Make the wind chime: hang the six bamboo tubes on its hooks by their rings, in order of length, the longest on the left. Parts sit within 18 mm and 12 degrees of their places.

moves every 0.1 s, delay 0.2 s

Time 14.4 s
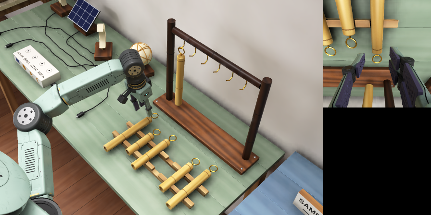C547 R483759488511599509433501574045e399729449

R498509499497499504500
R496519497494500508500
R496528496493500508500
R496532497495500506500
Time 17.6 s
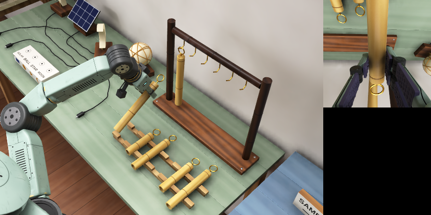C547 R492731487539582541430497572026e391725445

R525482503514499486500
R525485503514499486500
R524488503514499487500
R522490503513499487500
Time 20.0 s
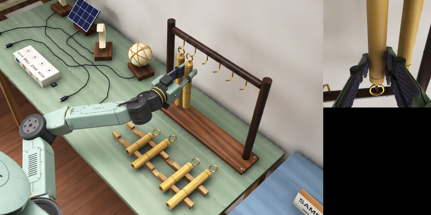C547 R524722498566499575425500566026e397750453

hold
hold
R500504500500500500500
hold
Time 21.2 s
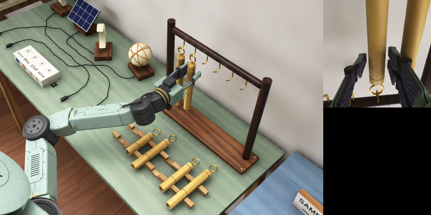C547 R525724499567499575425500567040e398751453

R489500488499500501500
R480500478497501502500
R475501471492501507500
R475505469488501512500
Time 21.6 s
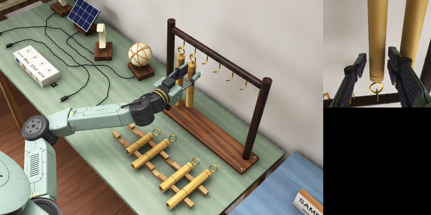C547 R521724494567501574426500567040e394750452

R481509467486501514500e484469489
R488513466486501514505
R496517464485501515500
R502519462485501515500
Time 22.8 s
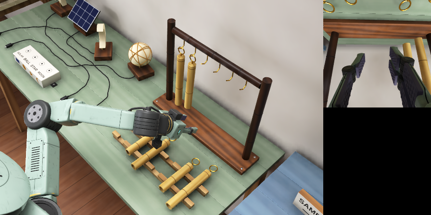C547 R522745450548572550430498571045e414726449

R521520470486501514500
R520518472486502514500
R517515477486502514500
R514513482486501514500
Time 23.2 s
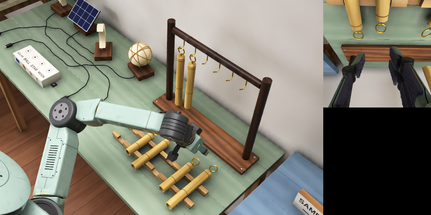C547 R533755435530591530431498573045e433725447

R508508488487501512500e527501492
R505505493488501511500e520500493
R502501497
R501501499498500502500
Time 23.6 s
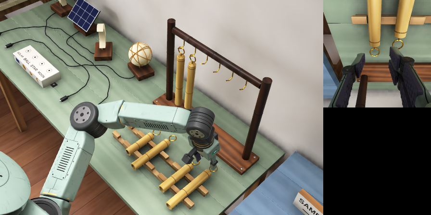C547 R537759429514598513433500574045e446725444

hold
hold
hold
hold
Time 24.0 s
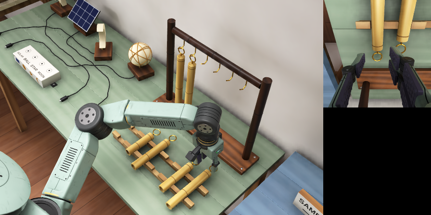C547 R537759429510599510433500574045e447725443

R498509499497500504500
R496519497493500507500
R496528497493500507500
R496532497495500506500
R498531498
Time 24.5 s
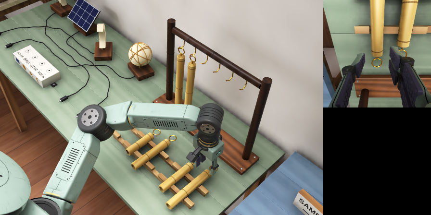C547 R535767428502600502433500574045e449729444

R500526499499500501493
R500520500
R500515500
R500508500
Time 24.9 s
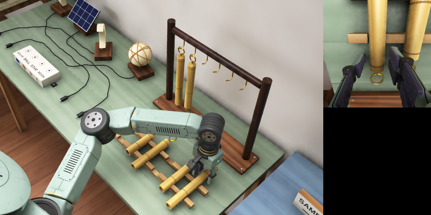C547 R535777427500600500433500574038e449735446

hold
hold
R500500500500500500481
hold
hold
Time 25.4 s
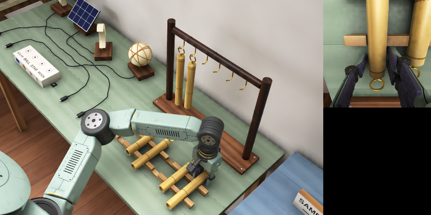C547 R535779427500600500433500574038e449736447

hold
hold
hold
R500497500
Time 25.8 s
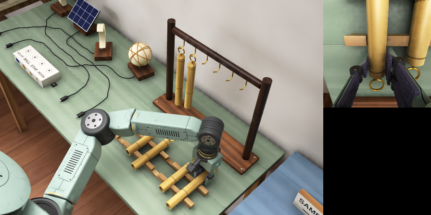C547 R535779427500600500433500574026e449736446

R500484500500500500504
R500469500
R500456500503500497500
R500449500506500494500
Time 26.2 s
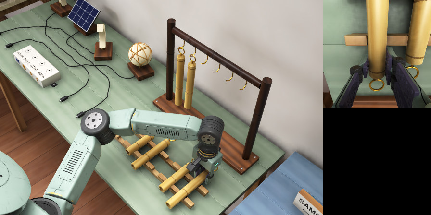C547 R535773427500600500433500574026e449733445

R499448502510499491500
R498449505512499488500
R496454510513499487500
R495457516514499486500
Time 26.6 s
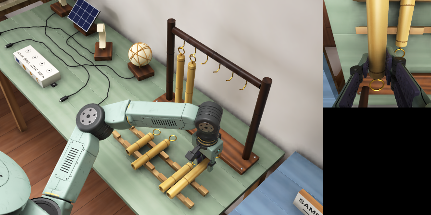C547 R535754428510599511432499573026e445722442

R494462522514499487500e474489501
R493465527514499487500e478500506
R492469531513499487500e477505508
R492473534513499487500
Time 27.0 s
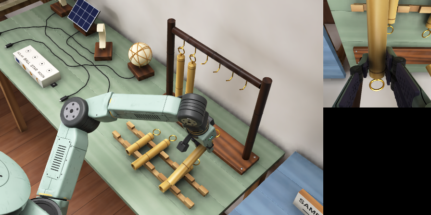C547 R533737435529591530431498572026e435716443

R492475537514499486500
R492478538514499487500e474512509
R493481538514499487500e479521512
R493484539514499487500e477523512
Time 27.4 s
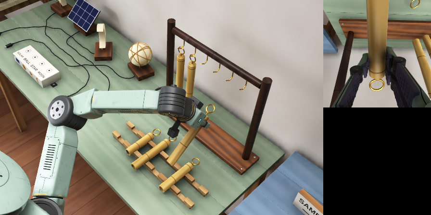C547 R529726450545576547430498571026e423719446

R493486538514499486500
R493489535514499486500
R494492533514499486500
R495493529513499487500
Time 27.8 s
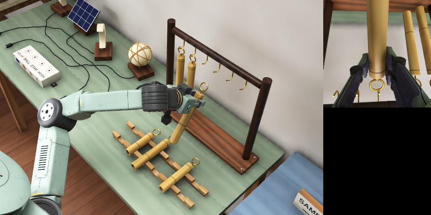C547 R526718468558553562428497569026e413728450

R496494524513499487500
R496496519514499487500e480519503
R497498512513499488500e483516502
R499499506511499490500
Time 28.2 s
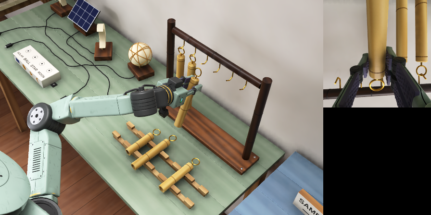C547 R524716477564531570427498568026e404736452

R500499502506500494500
hold
R500499501500500499500
R500500500
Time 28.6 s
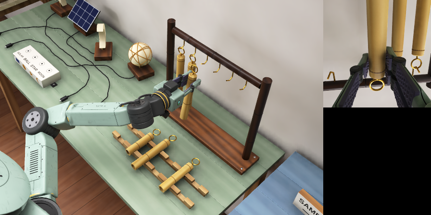C547 R524716480566514574426498567026e401740452

hold
R500500500
R505501504503500497500
R509502508506500494500
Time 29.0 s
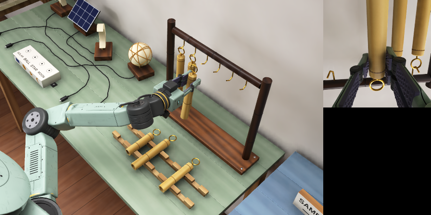C547 R524716480566514574426499567026e401740452

R511503510507499493500
R511502511506499493500
R513502512504500495500
R514503512
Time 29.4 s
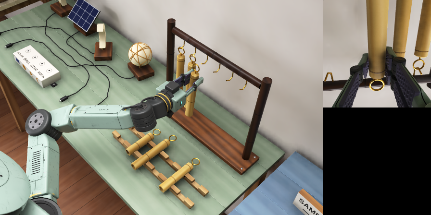C547 R528716484566502575425500566026e404746454

R513504511
R510506508
R506508506
R503508503
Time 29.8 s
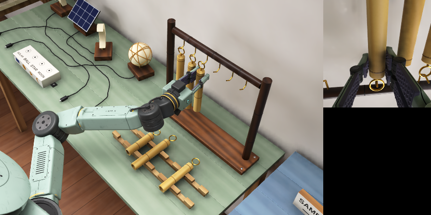C547 R533718488567499575425500567026e408748455

R501506501
hold
hold
R500503500500500500514
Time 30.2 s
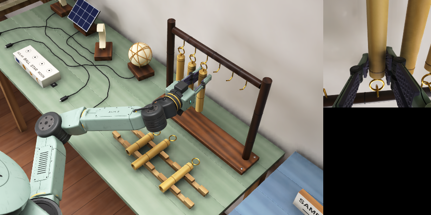C547 R534720489567499575425500567026e408749455

hold
R500501500
hold
hold
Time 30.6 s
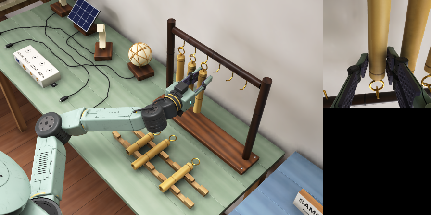C547 R534721489567499575425500567040e408750455

hold
R494500494
R484500482499500501500
R474501470496500504500
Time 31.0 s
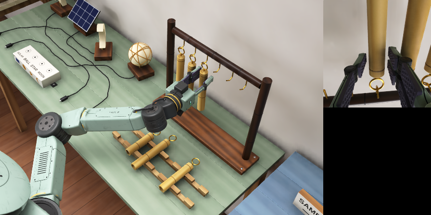C547 R533721488567499575425500567040e408749455

R468502464492500508500e477484494
R467506464488501512500
R470510468486501514500
R472515471485501515505
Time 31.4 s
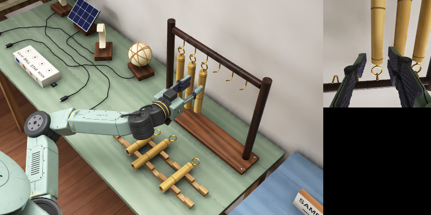C547 R521722475567513573426500567040e398744453

R473519473485501515500
R474522476485502515500e490490494
R476524480485501515500e493495497
R478526483484501515500
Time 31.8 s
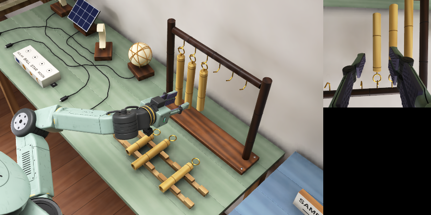C547 R510729463562541567427498569045e392737449

R479528485484501515500
R481528487485502515500
R483528489485502515500
R484527491485501515500
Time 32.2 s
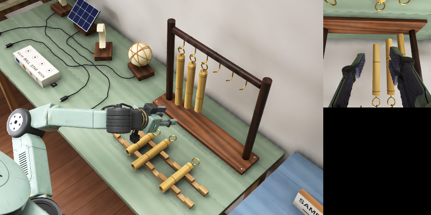C547 R500742456551569552429498571045e390736449

R486526493486501515500
R488525495485501515500
R490523496485501515500
R492519497486501514500e509489499
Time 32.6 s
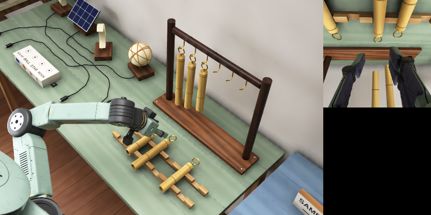C547 R494753454535587535431499572045e392736449

R494515498486501514500e510485498
R495511499486501514500e515488500
R497507499487501513500
R498504499490501510500
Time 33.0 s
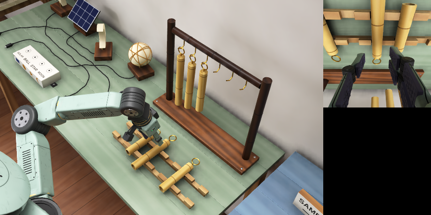C547 R492758453516597515432500574045e397732449

hold
hold
hold
R498509498497500503500e500494498
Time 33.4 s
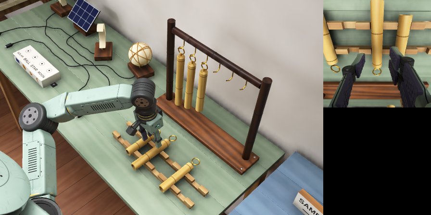C547 R492759453510599509433500574045e401731450

R496519496494500507500e501491497
R496527497494500507500e503499500
R497532497495500506500e502508503
R498531498
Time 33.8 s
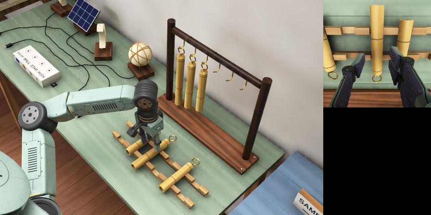C547 R490766452503600503433500574045e402729449

R499526499499500501493
R500520500
R500515500
R500508500
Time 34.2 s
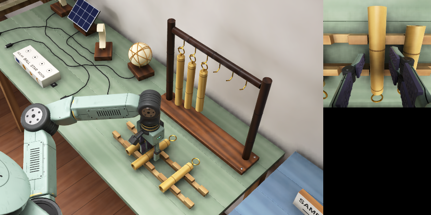C547 R490777451500600500433500574041e401734451

hold
hold
R500499500500500500481
hold
hold
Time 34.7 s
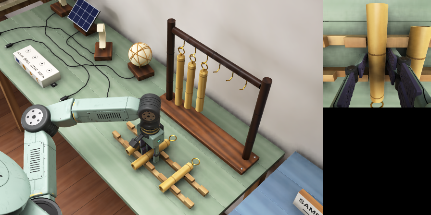C547 R490779451500600500433500574038e401735451

hold
hold
hold
R500498500
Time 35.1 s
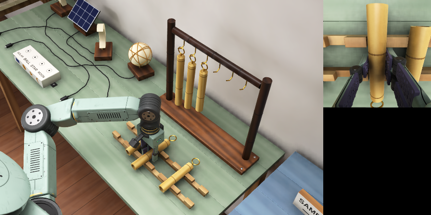C547 R490779451500600500433500574026e401735451

R500484500500500500504
R500468500501500498500
R501455500506499494500
R501453501511499490500
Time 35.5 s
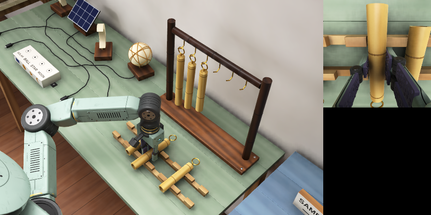C547 R490775451501600500433500574026e401732450

R503456501513499488500
R506462501514499487500
R512465503514499486500
R517468506514499485500
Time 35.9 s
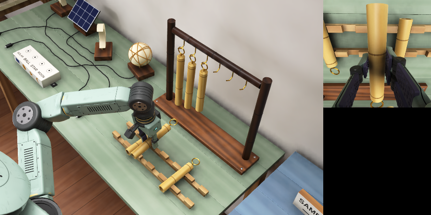C547 R491754451517597518432498573026e396725446

R522472509514499485500
R526476511515499486500e504502502
R530478512515499486500e511510508
R532481513515500486500e511509507
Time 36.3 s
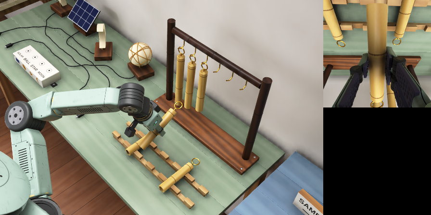C547 R500742455536585538430498572026e395723445

R533483514515500485500e509504504
R532486514515499485500
R532489514514499485500
R531490514514499486500
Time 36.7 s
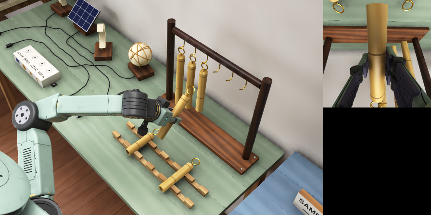C547 R514735460551567554429497570026e400725447

R529492513515499486500
R527494512515499485500
R522496511515499485500e507515507
R517497508515500486500
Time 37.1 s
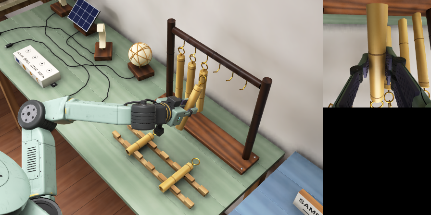C547 R525731465560546565428497569026e404727448

R512498505514500487500
R507499503511499489500
R503499501507500493500
R500500501503500497500
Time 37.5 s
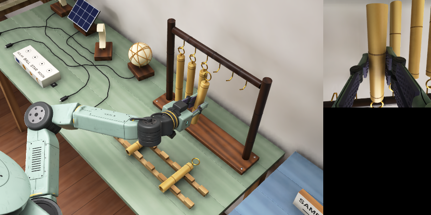C547 R531730468566520572427498568026e406733451

hold
R500500500
R502500502500500499500
R512500511505500495500
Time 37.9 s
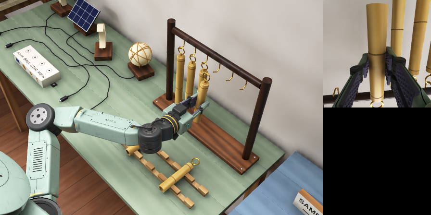C547 R531730468567513573426499568026e405734451

R522502521509500490500
R524503521507500492500
R518503516
R513503511
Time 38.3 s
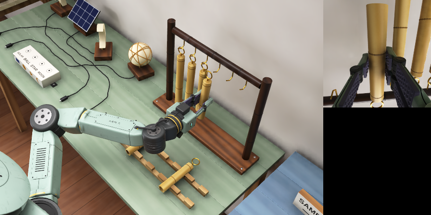C547 R539731475567501574426500567026e411740453

R510507508
R507509505e505496499
R503508503e500487497
R500504502e499488497
